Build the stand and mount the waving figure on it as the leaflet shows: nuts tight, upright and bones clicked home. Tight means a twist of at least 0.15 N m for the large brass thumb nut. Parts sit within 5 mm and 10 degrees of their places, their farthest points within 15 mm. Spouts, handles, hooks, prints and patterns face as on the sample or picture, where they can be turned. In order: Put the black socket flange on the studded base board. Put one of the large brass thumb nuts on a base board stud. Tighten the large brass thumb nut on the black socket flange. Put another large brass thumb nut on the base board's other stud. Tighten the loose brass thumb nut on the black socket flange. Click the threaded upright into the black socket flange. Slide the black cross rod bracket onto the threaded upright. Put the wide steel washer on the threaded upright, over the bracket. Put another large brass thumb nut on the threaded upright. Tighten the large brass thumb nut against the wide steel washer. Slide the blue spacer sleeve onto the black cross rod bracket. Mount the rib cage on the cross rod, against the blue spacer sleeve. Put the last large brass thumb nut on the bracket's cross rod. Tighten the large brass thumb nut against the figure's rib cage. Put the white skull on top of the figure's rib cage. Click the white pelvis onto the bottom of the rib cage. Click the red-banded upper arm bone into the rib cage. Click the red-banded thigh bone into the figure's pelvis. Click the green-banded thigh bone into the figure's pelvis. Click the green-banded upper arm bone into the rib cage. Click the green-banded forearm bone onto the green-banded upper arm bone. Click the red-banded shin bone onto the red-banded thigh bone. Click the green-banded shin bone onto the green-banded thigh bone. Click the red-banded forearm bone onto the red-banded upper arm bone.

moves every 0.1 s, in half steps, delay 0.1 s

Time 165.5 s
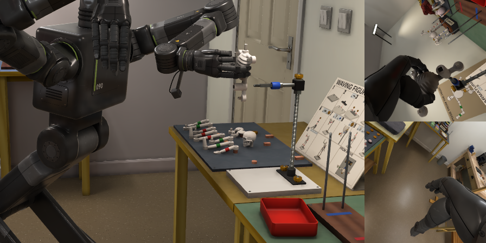C514 R465545550500600500510500401096t515488623i521606624m504606625r487607622l472604602e393532566 L541565664597499525475501597051t514486624i524421625m507418625r490457556l478459551e528533735

hold
Lt503467492i498515498m499519496
hold
Lm500518495
L499498504m500518495
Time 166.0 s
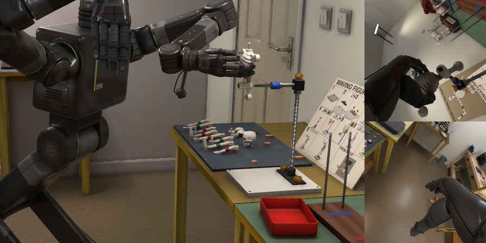C514 R465545550500600500510500401096t515488623i521606624m504606625r487607622l472604602e393532566 L542565664597499524476501597052t515486624i524421626m506418625r490457556l478459551e528534736

hold
L504498507498500502500
L506498509
L508498510498500502500
L510498508
L510498506
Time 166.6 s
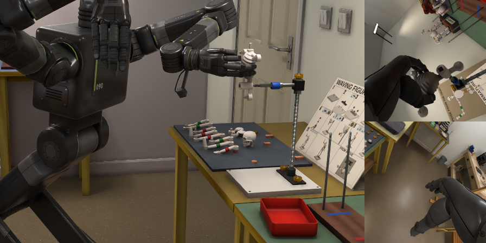C514 R465545550500600500510500401096t515488623i521606624m504606625r487607622l472604602e393532566 L544565665597501524476501597052t515486624i524421626m506418625r490457556l478459551e528534739

L509498504
L509498504
L510498506
L510498506
L510496506
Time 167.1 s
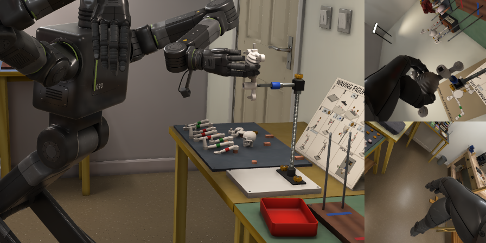C514 R465545550500600500510500401096t515488623i521606624m504606625r487607622l472604602e393532566 L547565666597501524476501597052t515486624i524421626m506418625r490457556l478459551e529534741

hold
hold
hold
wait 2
L497498505
L497498507
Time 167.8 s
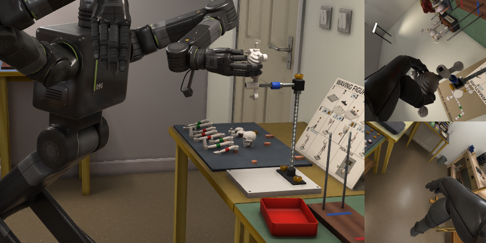C514 R465545550500600500510500401096t515488623i521606624m504606625r487607622l472604602e393532566 L548565666597501524476501597052t515486624i524421626m506418625r490457556l478459551e528534742

hold
hold
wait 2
L499498504500502500500
L503498503502502502500e497492507
L507498505e498492509
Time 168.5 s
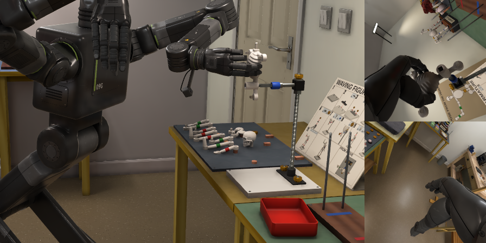C514 R465545550500600500510500401096t515488623i521606624m504606625r487607622l472604602e393532566 L548565666597501523477501597052t515486624i524421626m506418625r490457556l478459551e528534743

L510496506e497494507
L510496506
L510498506
L510498506
L510498506
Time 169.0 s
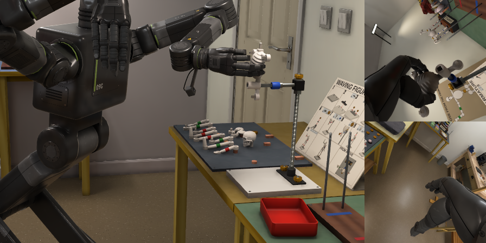C514 R465545550500600500510500401096t515488623i521606624m504606625r487607622l472604602e393532566 L550565667597501523477500597052t516486624i524421626m506418625r490457556l478459551e528534745

L512498508
L512498508
L499498504
Lt502466491i498516497m500519495
hold
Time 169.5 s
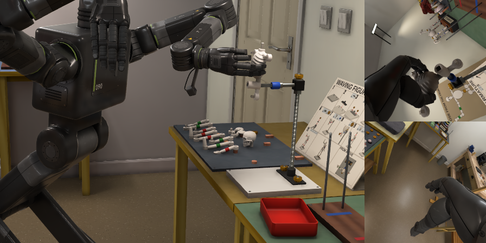C514 R465545550500600500510500401096t515488623i521606624m504606625r487607622l472604602e393532566 L551565667597501523477500597051t516486624i524421626m506418625r490457556l478459551e528534746

hold
hold
hold
L497498503t501464491m500520495
L490498502
L487498499
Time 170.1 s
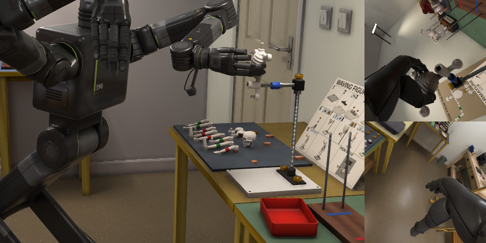C514 R465545550500600500510500401096t515488623i521606624m504606625r487607622l472604602e393532566 L550565667597501523477500597051t516486624i524421625m506418625r490457556l478459551e528534745

L485498499
hold
Lt501465491m500519495
hold
hold
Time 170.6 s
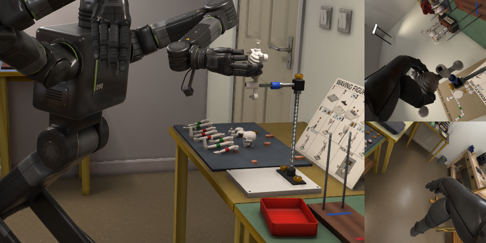C514 R465545550500600500510500401096t515488623i521606624m504606625r487607622l472604602e393532566 L548565667597501523477500597051t515486624i524421625m506418625r490457556l478459551e528534744

hold
L498498502500500498500
L498500502499502496500t501466491
L500500502501502494500
L505498505
L509498504
L511498506
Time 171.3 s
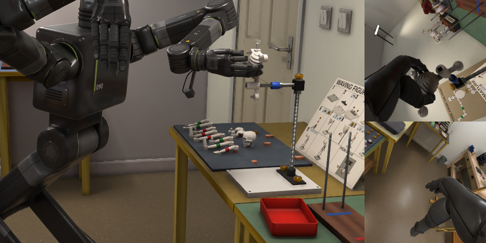C514 R465545550500600500510500401096t515488623i521606624m504606625r487607622l472604602e393532566 L549565667597498523477501597051t514486624i524421625m506418625r490457556l478459551e528534744

L510498506
L510498506
L509496504
L509498504
L510498506
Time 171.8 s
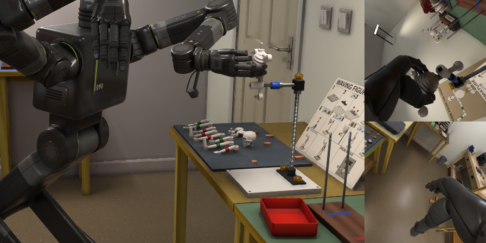C514 R465545550500600500510500401096t515488623i521606624m504606625r487607622l472604602e393532566 L552565667597498523477501597051t514486624i524421625m506418625r490457556l478459551e529535746

L510498506
L510496506
L510498506
L510498506
L509498504
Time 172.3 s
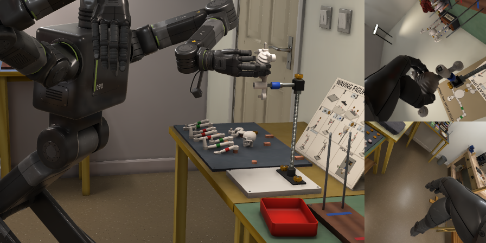C514 R465545550500600500510500401096t515488623i521606624m504606625r487607622l472604602e393532566 L555565668597498523477501597051t514486624i524421625m506418625r490457556l478459551e529535748

L509498504
L510498506
L510498506
L510498506e497492507
L510498506e497492505
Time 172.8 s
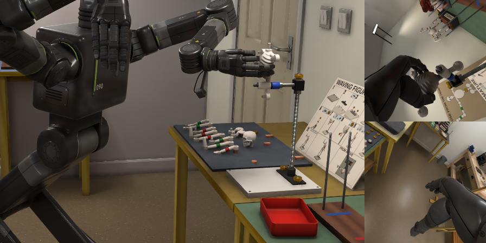C514 R465545550500600500510500401096t515488623i521606624m504606625r487607622l472604602e393532566 L558565669597498523477501597051t514486624i524421625m506418625r490457556l478459551e528535750

L510496506t503466492e497496505
L507498505e501504506
Le501502504
R501498504 L501498504
hold
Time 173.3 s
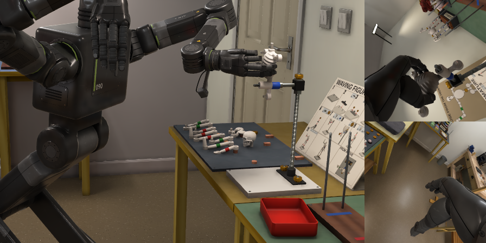C514 R465544550500600500510500401096t515488623i521606624m504606625r487607622l472604602e393532566 L559565669597498522478501597051t515486624i524422625m506419625r490457556l478459551e528535751

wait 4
Lt501477496i499510499m500512497
Lt500495500i500502500m500503500
Lt500501500i500499500m500499500
Lt500501500i500499500m500499500
Lt500501500i500498500m500498500
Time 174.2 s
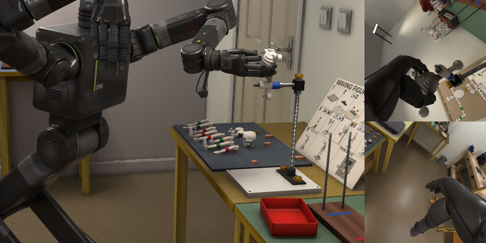C514 R465545550500600500510500401096t515488623i521606624m504606625r487607622l472604602e393533566 L559565669597498522478501597055t515489624i524420625m506417625r490457556l478459551e528535751

L500498502t500502500i500498500m500498500
Lt500507500i500494500m500494500r500501502l500501502
Lt500505500m500495500r500500504l500501504
Lt500502500m500498500r500501503l500501503
Lt500499500m500502500r500502506l501501505
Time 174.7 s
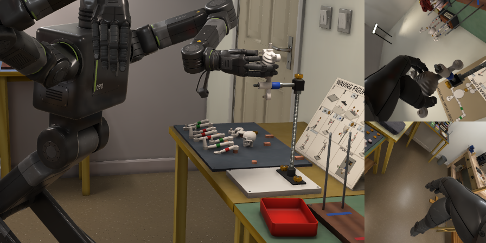C514 R465545550500600500510500401096t515488623i521606624m504606625r487607622l472604602e393533566 L559565669597498523477501597067t515494624i524414625m506411625r490458559l478460554e528535750

L492498502t500502500i500497500m500499500
L477498499t500502500r500501505l501501504
L459504493498498502500r500500502l500500502
L444516488496496509500r500500502
L442534488493492516500t500496500i500504500m500504500e506514441
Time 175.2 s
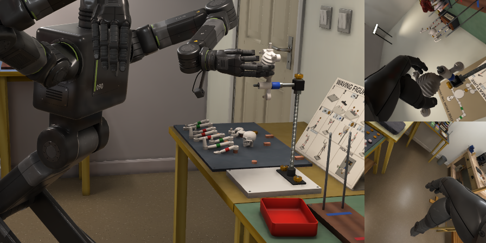C514 R465545550500600500510500401096t515488623i521606624m504606625r487607622l472604602e393533566 L555566668597499523477501597069t515495624i524411625m506411625r490460565l479461559e529535747

L456564497490484527500t500490500i500509500m500510500e510534443
L475588509485478534500t500488500i500512500m500512500e515558458
R501496504 L490598527481474535500t500489500i500512500m500512500e518572482
L498596546478470531500t500490500i500505500m500505500e517572502
L508586564477466527500t500498500i500506500m500505500e514566526
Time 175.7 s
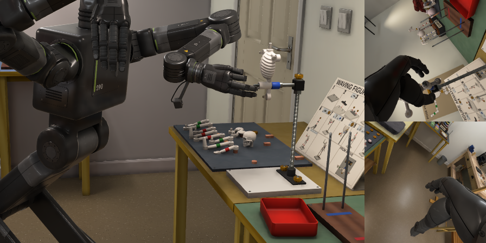C514 R465545550500600500510500401096t515488623i521606624m504606625r487607622l472604602e393533566 L545587670589528537460504592043t515482625i524425626m506425626r490460566l478461559e532549737

L521570575477466524500t500497500m500504500e509556551
L531558585476464522500t500497499i499503499m500503499e503548569
L538548590476462520500t500500499i500501500m500501500e497542579
L541540595475462516500t500497500i500502500m500502500e491532588
L540538600474464514500t501490498i499506499m500506498r500500498l500500498e484526596
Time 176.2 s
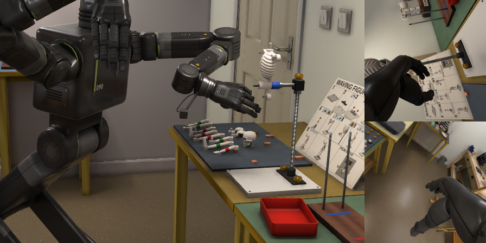C514 R465545550500600500510500401096t515488623i521606624m504606625r487607622l472604602e393533566 L551605691565554554431511572034t515478624i524429625m506429625r490460566l478461559e533561755

L538536606472464514500t500501501i500499500m501500500r500500499l501500500e476522604
L534532607472464512500t500502501m500498501r500500501e467518603
L533530612474466512500r500500501l500500501e458514606
L529530612474466510500i500499500e450510601
L526530617474466510500e441508603
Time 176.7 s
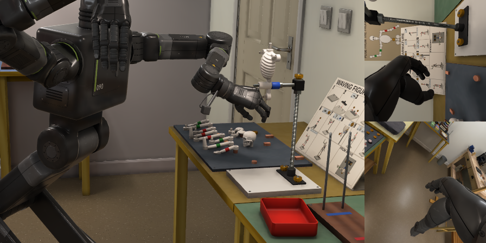C514 R465545550500600500510500401096t515488623i521606624m504606625r487607622l472604602e393533566 L560615718540573555411515543033t515477625i524429625m506430626r490460566l479461559e524566782

L523528616473468508500e434504599
L522528618471468506500e426502592
L518528619471468506500e422500583
L516528619473468506500
L514528618473468506500
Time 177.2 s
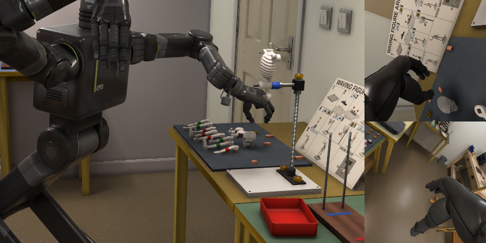C514 R465545550500600500510500401096t515488623i521606624m504606625r487607622l472604602e393533566 L565623748519588543402515511033t515477625i524429625m506429626r490460566l478461559e505566805

L514530620470468504500
L512530618470468504500
L509530617470468504500
L508530613470468504500
L506528603472470502500
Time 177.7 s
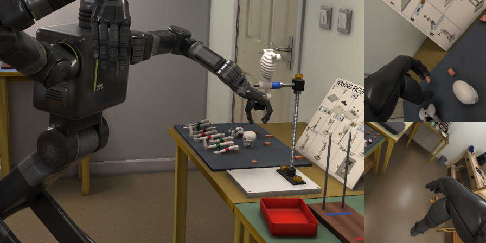C514 R465545550500600500510500401096t515488623i521606624m504606625r487607622l472604602e393533566 L568632778504598521403509479033t515477625i524429625m506429626r490460566l478461559e486564817

L503528589474472502500
L502526573478476501500
L502524555482482500500
L501524533488488501500
L501524514
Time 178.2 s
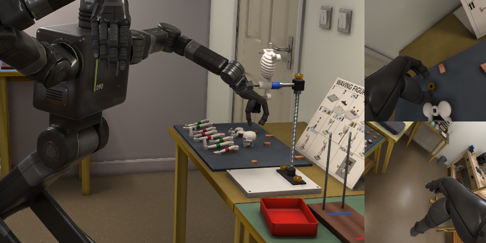C514 R465544550500600500510500401096t515488623i521606624m504606625r487607622l472604602e393533566 L569640798500600501410501457033t515477625i524429625m506429626r490460566l478461559e480563820

hold
L500504500500500500500
hold
hold
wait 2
L501498496
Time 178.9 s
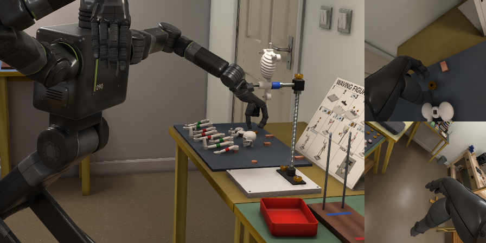C514 R465545550500600500510500401096t515488623i521606624m504606625r487607622l472604602e393533566 L569642799500600499410500456033t515477625i524429625m506429626r490460566l478461559e481563820

hold
L501498496
hold
hold
L498510500
L496522499t500499499i500502500m500501499
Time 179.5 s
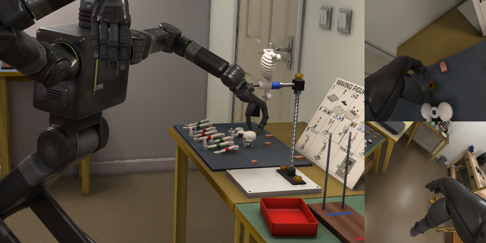C514 R465545550500600500510500401096t515488623i521606624m504606625r487607622l472604602e393533566 L569643798500600499410500456033t515477625i524429625m506429626r490460566l478461559e481563820

L496526499
L500520500t500499500m500501500
L500512500
hold
hold
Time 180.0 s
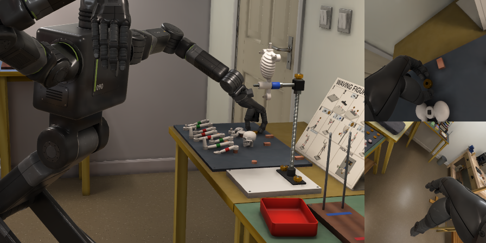C514 R465545550500600500510500401096t515488623i521606624m504606625r487607622l472604602e393533566 L569648798500600499410500456030t515476624i524431625m506431625r490460566l478461559e483564819

Lt500497500i500502500m500503500
Lt500492500i500508500m500505500
Lt499495500i500507500m500505500
Lt499495500m500505500
Lt500501500i500499500m500505500
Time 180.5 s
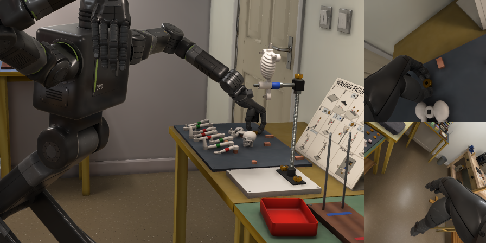C514 R465545550500600500510500401096t515488623i521606624m504606625r487607622l472604602e393533566 L568648798500600499410500456020t515471625i524437626m506436626r490460566l478461559e483564819

Lt501496498i500502499m500502499
Lt501488497i499506499m500504498r500500498l501500498
Lt501486496i499506498r500500497
Lm500505498r500500497l501500497
Li499507498m500506498r500500497
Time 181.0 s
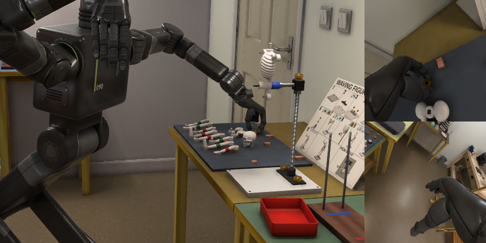C514 R465545550500600500510500401096t515488623i521606624m504606625r487607622l472604602e393533566 L568648798500600499410500456017t516469624i524437625m506437625r490460563l479461557e483564819

Lm500506497r500500497l501500498
Lr500500497l500500498
Lt500487496r500500497l500500498
L500496500l500500498
L502480498t501486496m500506498r500499497l500499498
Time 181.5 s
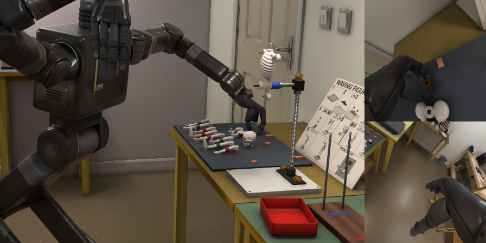C514 R465545550500600500510500401096t515488623i521606624m504606625r487607622l472604602e393533566 L568648798500600499410500456017t515469624i524438625m506437625r490460559l479461554e483564819

L501462494503500497500i499508498l500499498
L501454469512506491500m500507498e491502506
L503454440518514482500t501486496r499499499l500499499e502506502
L507456410525520474500t501484495i498508497m499508497e521506491
L505458394528522471500t502484495r500499499l500499499e540506485
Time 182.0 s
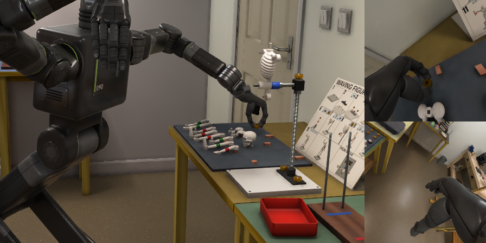C514 R465544550500600500510500401096t515488623i521606624m504606625r487607622l472604602e393533566 L570637788512599511408515465017t515469624i524438625m506437625r490459557l478459552e482564819

L503462385528522469500r500498499
L501462383528522469500
L499464382526522470500
L497466382526522470500e579516450
L493468383524520470500
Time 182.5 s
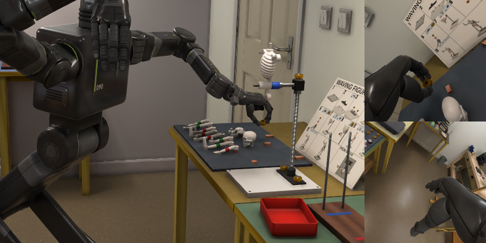C514 R465545550500600500510500401096t515488623i521606624m504606625r487607622l472604602e393533566 L570628758542586528412546490017t515469624i524438625m506437625r490457556l478458551e499568810

L493466383524520468500
L485470385524522470500
L481466385524522470500
L478464388524520470500e567524412
L472462390522520471500e563516404
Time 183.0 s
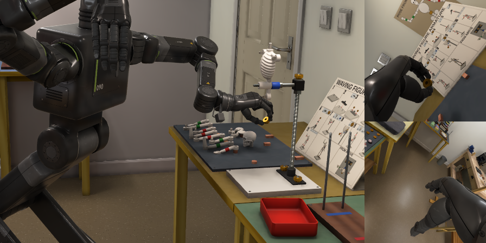C514 R465545550500600500510500401096t515488623i521606624m504606625r487607622l472604602e393533566 L567618728569563534429568518017t515469624i524438625m506437625r490457556l478458551e518574790

L466458391522520471500
L458454393522518471500e540534409
L453452396523516473500e524556421
L447450399521514473500e509574428
L442448404519514475500e500576433
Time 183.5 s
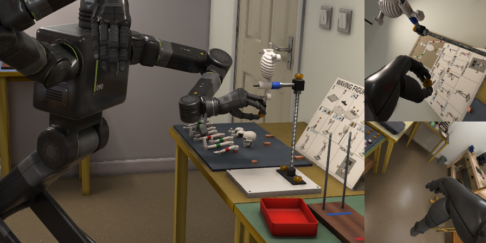C514 R465545550500600500510500401096t515488623i521606624m504606625r487607622l472604602e393533566 L557605700587537532452577542017t515469624i524438625m506437625r490457556l478458551e527585767

L439442407521514475500e495570429
L439440407522514477500e490566428
L443438410522512477500e485562430
L451436417520512479500e482554434
L463438426520510479500e482544445
